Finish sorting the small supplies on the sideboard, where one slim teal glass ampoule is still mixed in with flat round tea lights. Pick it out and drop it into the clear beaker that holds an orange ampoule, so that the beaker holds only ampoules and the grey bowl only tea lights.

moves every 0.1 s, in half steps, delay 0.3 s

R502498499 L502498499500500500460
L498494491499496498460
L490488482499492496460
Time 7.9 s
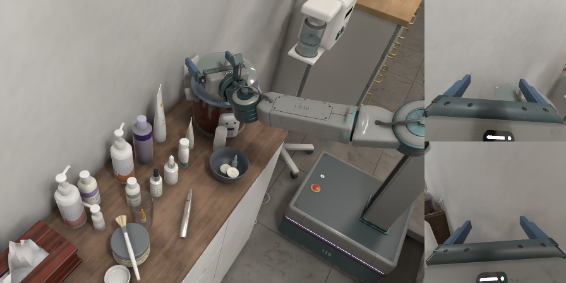C548 R631649681402507483482483597110e742635620 L512649461456507590590504543110e617622377

L481480466496484493500
L472478450495478488460
L467482438493470483472
L466488434492464478500
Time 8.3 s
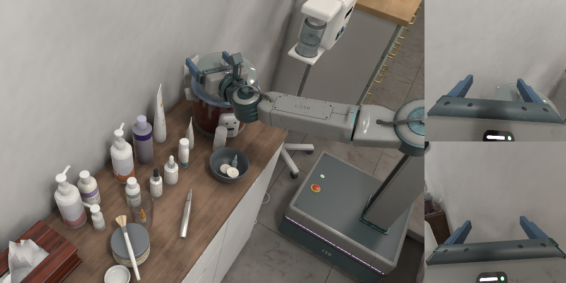C548 R631649681402507483482483597110e742635620 L510648458453509588588503547078e617619375

L469500434490462477500
L476510436489462475500
R503498500 L484522437489462475500
L494532439487462476500
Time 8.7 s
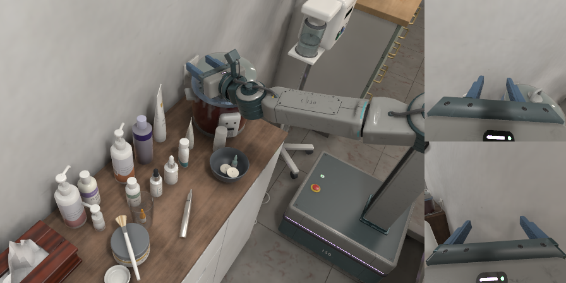C548 R631649681402507483482483597110e742635620 L504646447438520576577495564050e615606367

L503544439487460476500
L512550441487460476500
L524556439489458478500
L537560441487458479500
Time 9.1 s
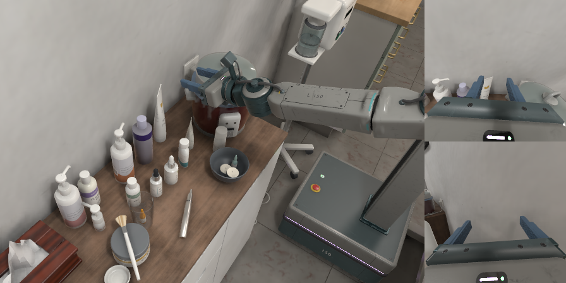C548 R631649681402507483482483597110e742635620 L502652437426535558559490580050e615597363

L549566444487458482500
L560570447487458482500
L577572454488458484500
L591572461490456485500
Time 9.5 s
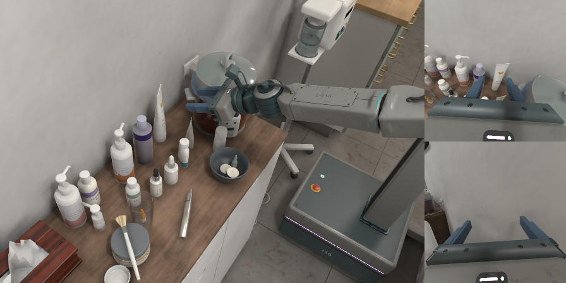C548 R631649681402507483482483597110e742635620 L506663427420548535535491593050e617595361

L604568473490456485500
L614564485492458485500
L618554498492462485500
L617544509494466487500
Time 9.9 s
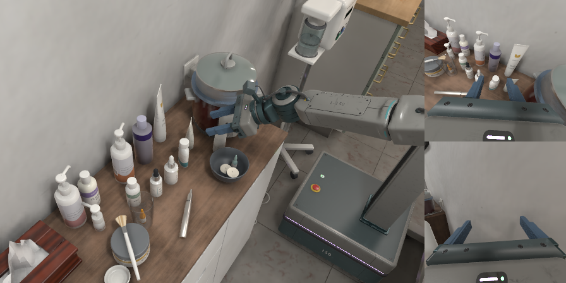C548 R631649681402507483482483597110e742635620 L521676420419557510509495599050e625602361

L601530518495472488500
L581520520496478490500
L553510515499486493500
L528504508
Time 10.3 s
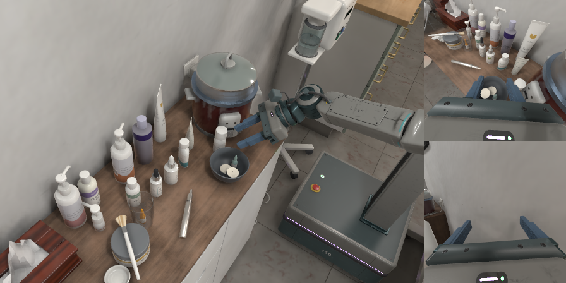C548 R631649681402507483482483597110e742635620 L541685421424564491487499599050e639615363

hold
hold
hold
hold
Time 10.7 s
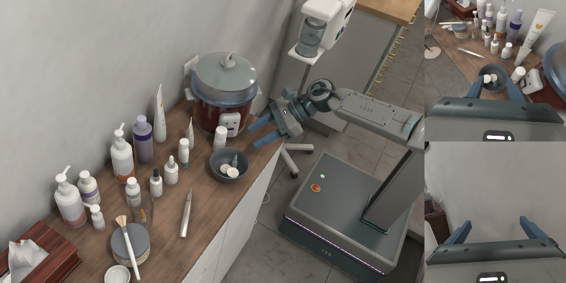C548 R631649681402507483482483597110e742635620 L547686423426566486481500598050e644621366

hold
hold
L503496497
hold
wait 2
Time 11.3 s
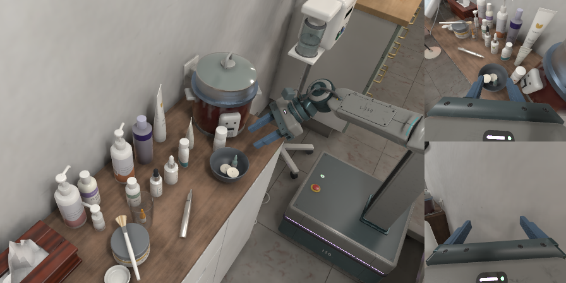C548 R631649681402507483482483597110e742635620 L547686423426566486481500598050e644620366

L494512500500500497475
L484528500
L476544500500498497500
L473554500500498497500
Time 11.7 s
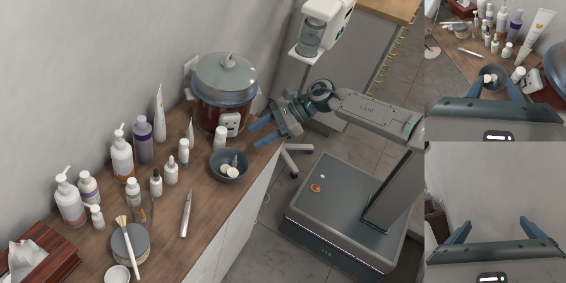C548 R631649681402507483482483597110e742635620 L547687423427566486481500598050e644620366

L473560500502500496500
L474560501
L479556497
L483548496
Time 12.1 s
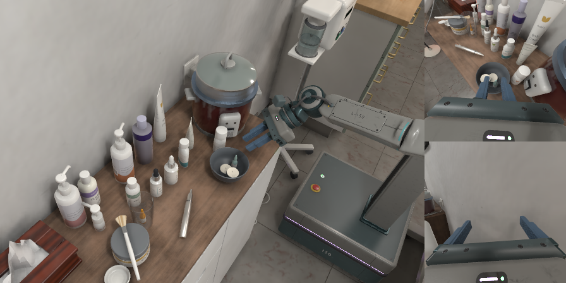C548 R631649681402507483482483597110e742635620 L542696423428568485480500598025e646630373

L489538496
L493530498
L496522498
L497514497
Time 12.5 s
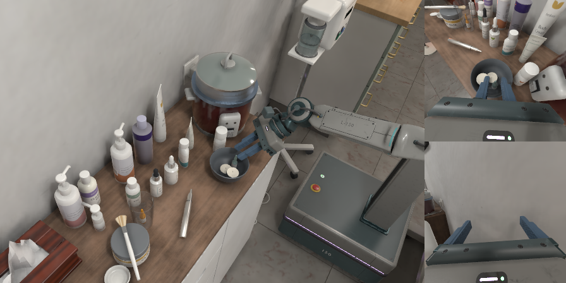C548 R631649681402507483482483597110e742635620 L539705422429569486481500598025e647637379

L499506498
hold
hold
hold
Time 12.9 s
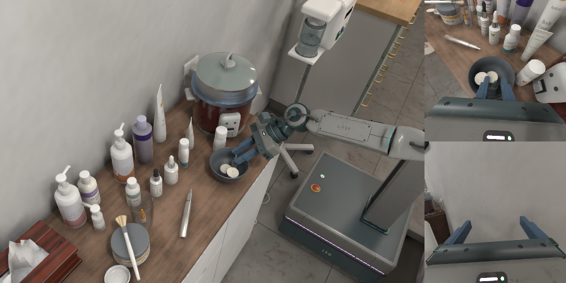C548 R631649681402507483482483597110e742635620 L538708422429569486481500598025e647639382

L502498499502500499481
hold
hold
hold
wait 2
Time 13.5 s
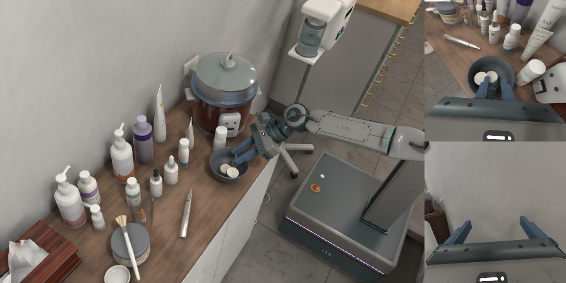C548 R631649681402507483482483597110e742635620 L538709422429569487481499598025e647639382

hold
L502498499500500500497
hold
hold
L502486499
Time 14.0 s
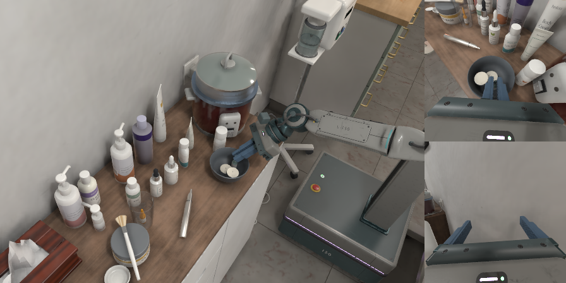C548 R631649681402507483482483597110e742635620 L538709422429569487481499598007e647639382

L502470499
L500450497
L498432494
L494416490498498501500
L484404482
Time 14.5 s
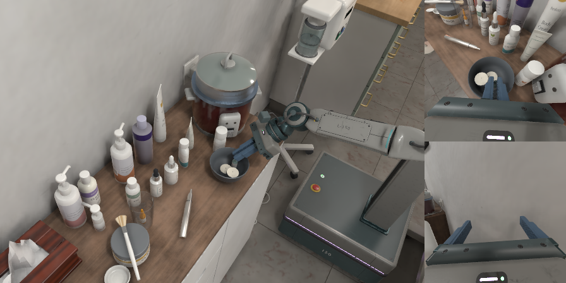C548 R631649681402507483482483597110e742635620 L538706422429569487481500598007e646636379

L471404467498496501500
L457408450498496501500
L442426434498494501500
L431444425500494503500
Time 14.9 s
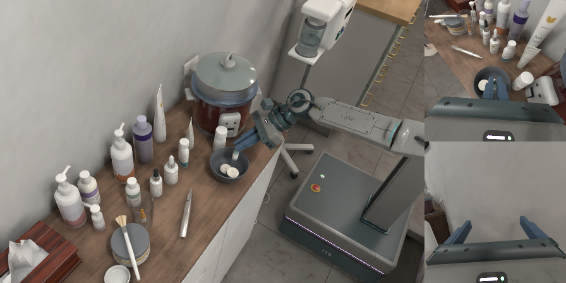C548 R631649681402507483482483597110e742635620 L536691420429569486480500598007e637623369

L425464417
L421476415500494503500
L421484412
L420492411498494501500
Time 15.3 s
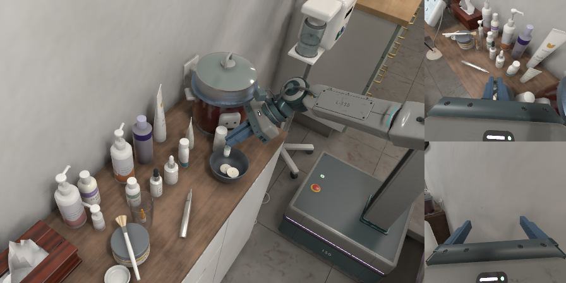C548 R631649681402507483482483597110e742635620 L526679409429568483477500597007e624602361

L418498412500494503500
L419504417500494503500
L426508424
L432508435498496501500
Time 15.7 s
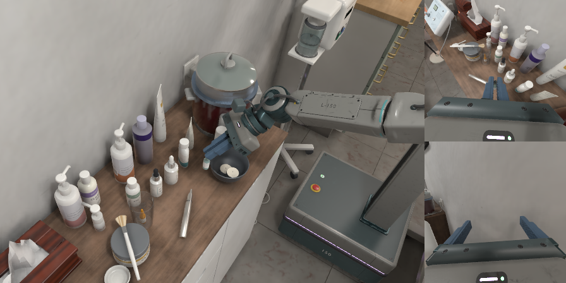C548 R631649681402507483482483597110e742635620 L511677394429567481474500597007e618599362

L448508450
L461508465
L479504482
hold
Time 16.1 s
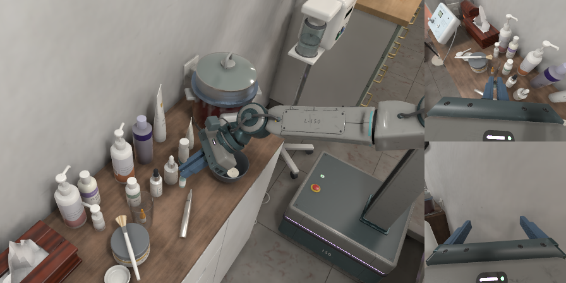C548 R631649681402507483482483597110e742635620 L497679380429567478471500596007e616607368

hold
hold
hold
hold
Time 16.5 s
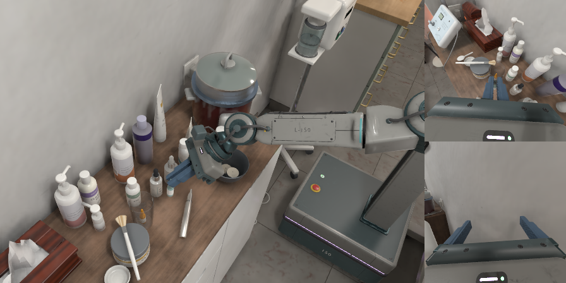C548 R631649681402507483482483597110e742635620 L493680377429567478471501596007e615610370

L487496498500498503500
L471496494500498506500
L451496490499500508500
L441498488498500510500
L434506486498500510500
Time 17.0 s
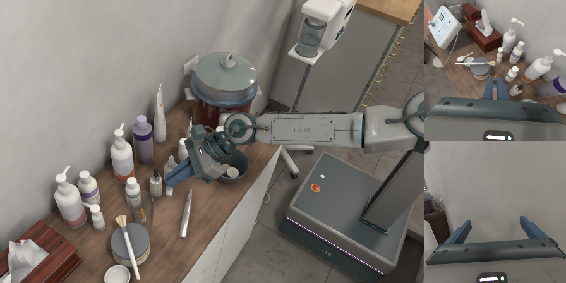C548 R631649681402507483482483597110e742635620 L491680377428566477470500595007e614612372

L437518486498500510500
L450536488498500510500
L464548492497500508500
L479556494
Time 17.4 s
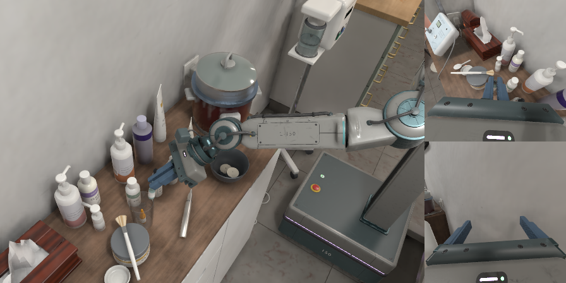C548 R631649681402507483482483597110e742635620 L480681374425561477470499596007e608620382

L487554498
L493550498
L496544498
L499536498
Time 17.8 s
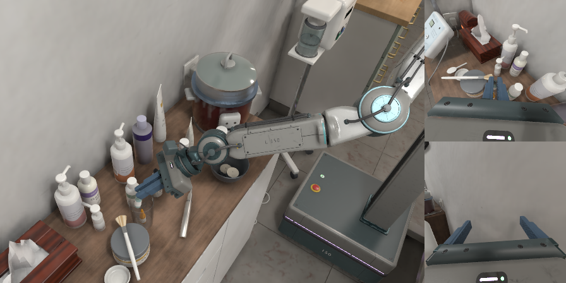C548 R631649681402507483482483597110e742635620 L474691373423559476471500596007e601626394

L499526498
L499518498
L502510499
L502504499
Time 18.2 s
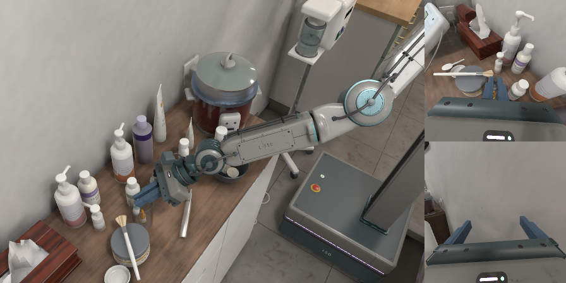C548 R631649681402507483482483597110e742635620 L473698373422558476471500596007e597628401

hold
hold
hold
L503496500501500502506
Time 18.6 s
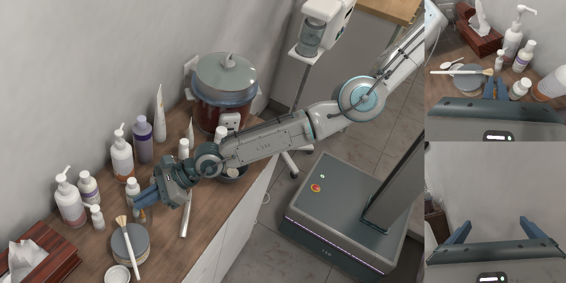C548 R631649681402507483482483597110e742635620 L473700373422558476470500596007e595628403

hold
hold
hold
hold
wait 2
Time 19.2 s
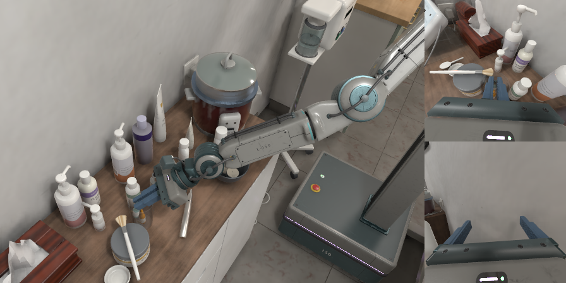C548 R631649681402507483482483597110e742635620 L473700373422558476470499596012e595628403

hold
hold
L508484501
L517468504
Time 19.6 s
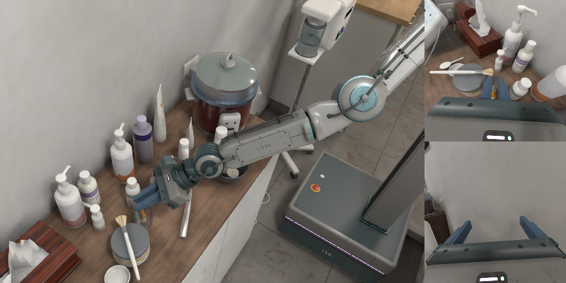C548 R631649681402507483482483597110e742635620 L473700373422558476470499596013e595628403

L528444505
L536432508
L529446509
hold
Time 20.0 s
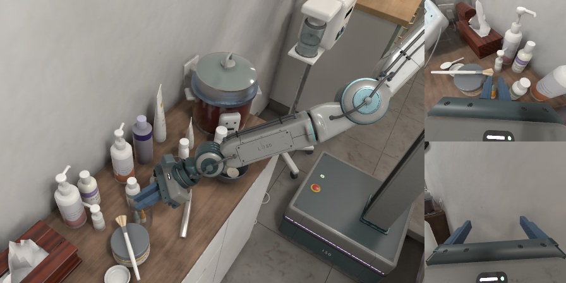C548 R631649681402507483482483597110e742635620 L474697373422558476470499595013e601628397

hold
hold
hold
L515470502500500500540
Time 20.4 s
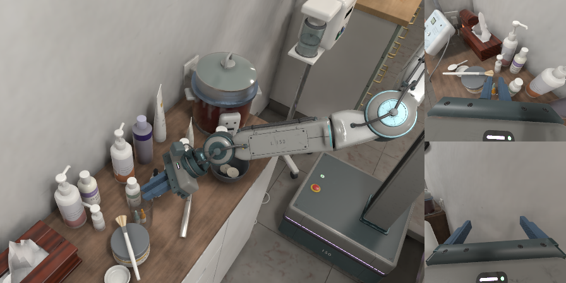C548 R632649681402507483482483597110e742635620 L478689374422558476470499596013e606626389

L531440505500500500540
L541420507500500500540
L542420511500500500540
L535434512500500500540
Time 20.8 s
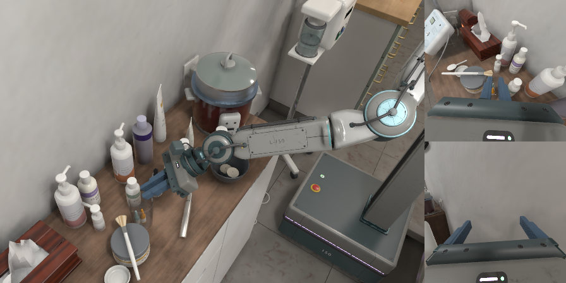C548 R631649681402507483482483597110e742635620 L479687375422558476470499595013e609623384

L525450510500500500520
L514472507
hold
hold
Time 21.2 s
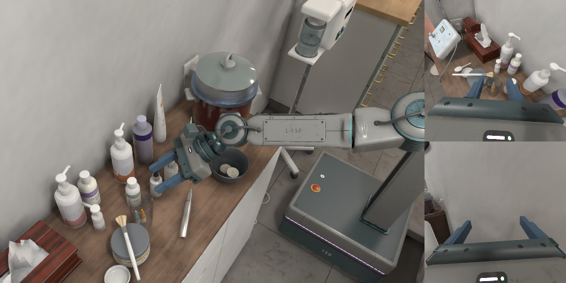C548 R632649681402507483482483597110e742635620 L486674376422558476470499595054e613613373

hold
hold
hold
L503496500
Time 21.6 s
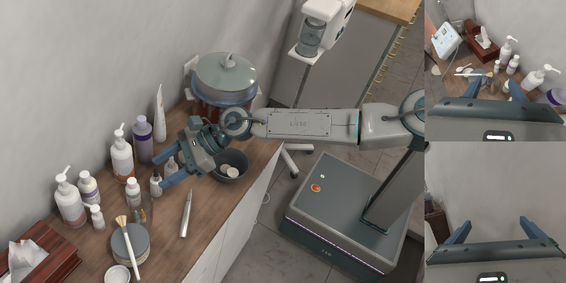C548 R631649681402507483482483597110e742635620 L486672377422558476470499595060e613611371

hold
hold
hold
hold
L503494497
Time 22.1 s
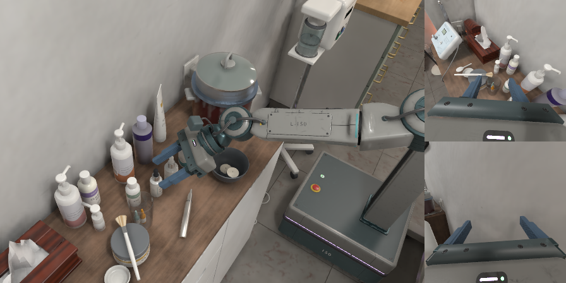C548 R631649681402507483482483597110e742635620 L487672377422558476470499595060e613611371

hold
hold
L503496500
hold
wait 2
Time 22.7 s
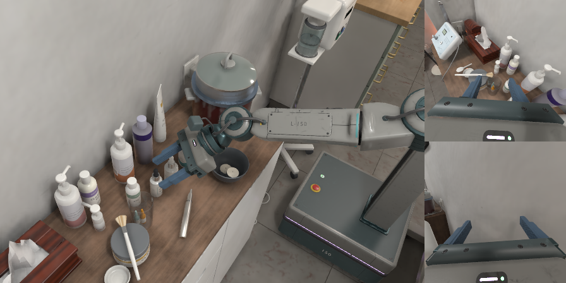C548 R631649681402507483482483597110e742635620 L487672377422558476470499595060e613610371

hold
hold
hold
hold
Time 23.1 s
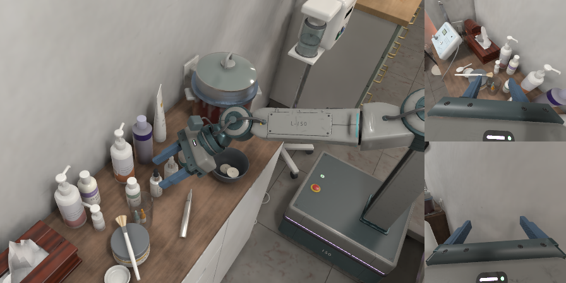C548 R631649681402507483482483597110e742635620 L487672377422558476470499595060e613610371

hold
hold
hold
hold
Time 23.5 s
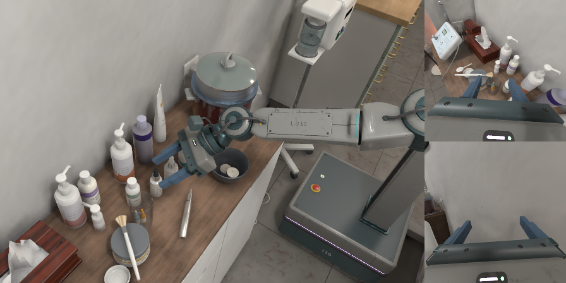C548 R631649681402507483482483597110e742635620 L487672377422558476470499595060e613610371

done
